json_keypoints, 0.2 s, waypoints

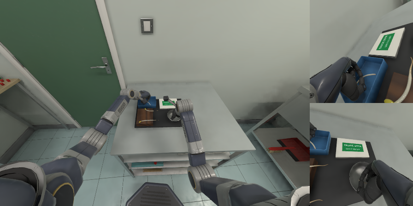R 546 -86 35, -8 29 -95, 88 -44 -20, 0, tips 17 38 106, 19 51 108, 7 43 69, -10 41 61, -21 40 56. L 695 111 24, 15 -11 -98, -84 51 -19, 0, tips 18 -38 107, 19 -53 107, 7 -45 63, -10 -43 56, -22 -42 51. Base. Camera 115 6 615, 69 5 -72, 7 -100 0
{"right": {"points": [555.1, -120.6, 149.2, 537.3, -81.5, 36.7, 554.8, -90.2, 32.7], "thumb": [17.4, 38.3, 106.3], "index": [19.2, 51.0, 107.9], "middle": [6.6, 43.4, 68.6], "ring": [-10.0, 40.9, 60.8], "little": [-21.1, 39.6, 55.5]}, "left": {"points": [676.9, 124.1, 141.9, 686.9, 115.8, 22.2, 703.7, 105.6, 26.0], "thumb": [17.9, -37.8, 106.8], "index": [19.3, -52.6, 107.3], "middle": [6.5, -44.6, 62.8], "ring": [-10.0, -42.8, 55.7], "little": [-21.8, -41.6, 51.3]}, "base": [0.0, 0.0, 0.000]}

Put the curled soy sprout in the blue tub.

{"right": {"points": [558.1, -123.1, 166.7, 538.2, -85.5, 54.1, 555.9, -93.8, 49.9], "thumb": [17.4, 34.3, 106.3], "index": [19.2, 55.0, 107.9], "middle": [6.5, 43.3, 68.7], "ring": [-10.1, 41.1, 60.9], "little": [-20.7, 39.6, 55.6]}, "left": {"points": [675.0, 124.1, 160.0, 684.8, 116.0, 40.2, 702.1, 105.7, 44.1], "thumb": [17.9, -33.8, 106.8], "index": [19.3, -56.6, 107.3], "ring": [-10.1, -42.6, 55.7], "little": [-21.1, -40.9, 52.0]}, "base": [0.0, -0.1, 0.000]}
